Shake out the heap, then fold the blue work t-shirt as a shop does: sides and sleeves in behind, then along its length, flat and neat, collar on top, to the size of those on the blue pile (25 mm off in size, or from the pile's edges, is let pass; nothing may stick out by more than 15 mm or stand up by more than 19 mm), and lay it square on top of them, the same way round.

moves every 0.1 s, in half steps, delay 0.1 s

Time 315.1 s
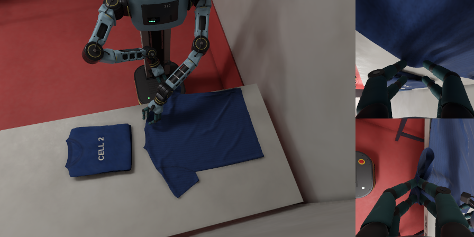C568 R497823443540584464521453414000t518498630i519510632m481514630r481499630e409748439 L476826383458579455574501433030t519523631i519477631m481476631r481523631e545761466

L468508506
L470508506
L472506506
L474500506
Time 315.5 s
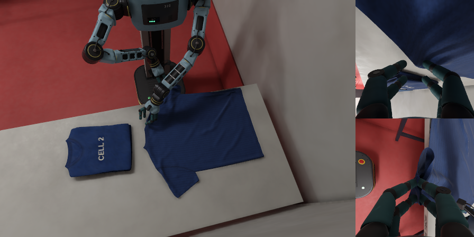C568 R497823443540584464521453414000t518498630i519510632m481514630r481499630e409748439 L471828384458579455574501432030t519523631i519477631m481476631r481523631e539762467

L476490506
L482476507
L488462507
L497448510
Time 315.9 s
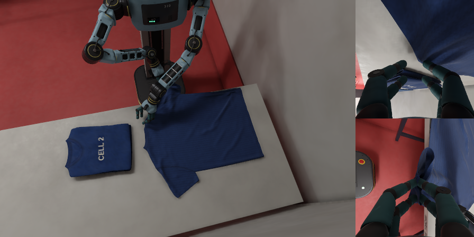C568 R497823443540584464521453414000t518498630i519510632m481514630r481499630e409748439 L467826384458579455574500433030t519523631i519477631m481476631r481523631e536762467

L509440513
L525436514502502496500e551460485
L539438517506504492500
L553440517511506491500
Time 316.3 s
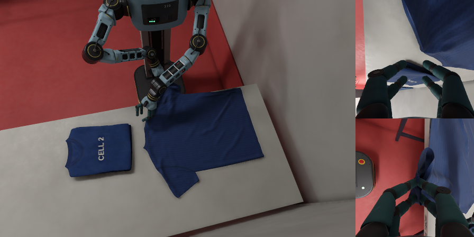C568 R497823443540584464521453414000t518498630i519510632m481514630r481499630e409748439 L468817385459579455574500432030t519523631i519477631m481476631r481523631e541757465

L563444518513506489500
L567444518513506489500
L567448518513506489500
L549460513511504491500
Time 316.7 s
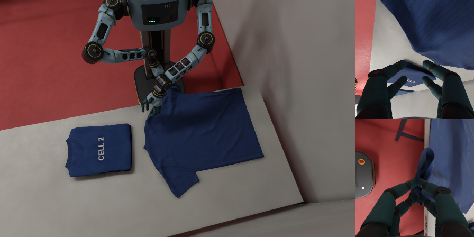C568 R497823443540584464521453414000t518498630i519510632m481514630r481499630e409748439 L477809388463584461572500430030t519523631i519477631m481476631r481523631e550751463

L529476510506502494500
hold
hold
hold
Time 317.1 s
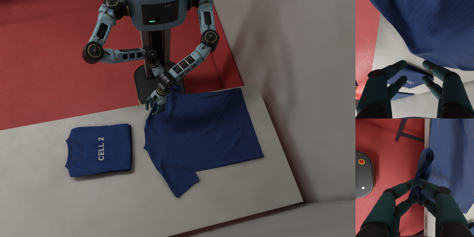C568 R497823443540584464521453414000t518498630i519510632m481514630r481499630e409748439 L482805389465586464571500430030t519523631i519477631m481476631r481523631e555748463

L502498502
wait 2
L525482512506492496500t500513500i500488500m500488500r500512500
L551464521510482493500t500523500i500478500m500478500r500522500
L572448531517474489500
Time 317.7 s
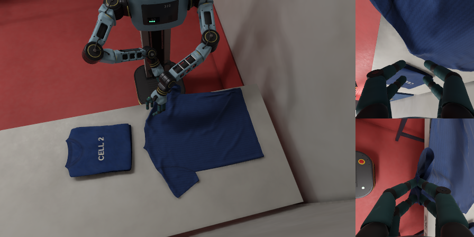C568 R497823443540584464521453414000t518498630i519510632m481514630r481499630e409748439 L484804390466587465572500431042t519530631i519472631m481471631r481529631e555747463

L580442533519472487500m500487500
L582440535521472487500
L582440533521472487500
L582442533521470487500
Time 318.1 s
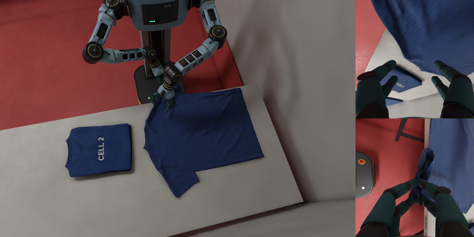C568 R497823443540584464521453414000t518498630i519510632m481514630r481499630e409748439 L496796394477592469582501443074t519546631i519456631m481455631r481545631e563741464

L582442535521470487500i500499500
L584444535521470487500
R498500502 L586446536521472487500
R496500502500502502500 L590452536519474489500
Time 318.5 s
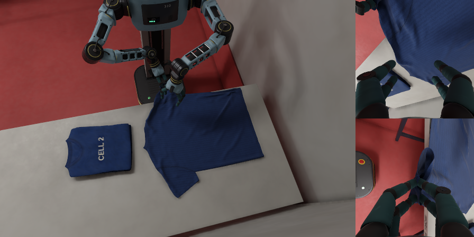C568 R497823443540584464521453414000t518498630i519510632m481514630r481499630e409748439 L510787400487596476590501457074t519546631i519455631m481455631r481545631e570734467

R494500504500504506500 L592458536514478493500
R494500504499504508500 L594464538512480495500
R494502506497504510500 L596470538510480497500
R492502503497506510500 L596472538510480497500
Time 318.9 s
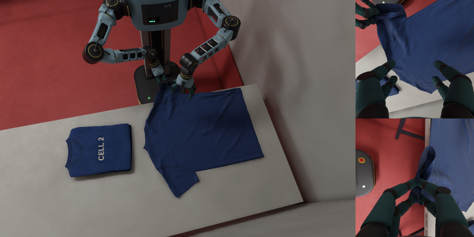C568 R496823443537585463521454414000t518498630i519510632m481514630r481499630e409748439 L524780405493598482595501468075t519546631i519455631m481455631r481545631e578730471

R492502503497506510500 L596474538510480497500
R490502503499506510500 L596474538510480497500
R490502503499506510500 L596474538510480497500
R490502503499506512500 L596474538510480497500e545486543
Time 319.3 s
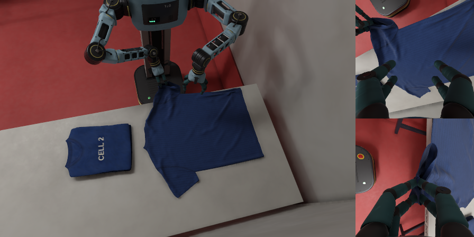C568 R494824444531587461521454414000t518498630i519510632m481514630r481499630e411748438 L539777411496599486598501479075t519546631i519455631m481455631r481545631e588729477

R492500503497506510500 L592474536510482497500e539486541
R494500504499504508500 L566480528
hold
R498500502500500502500
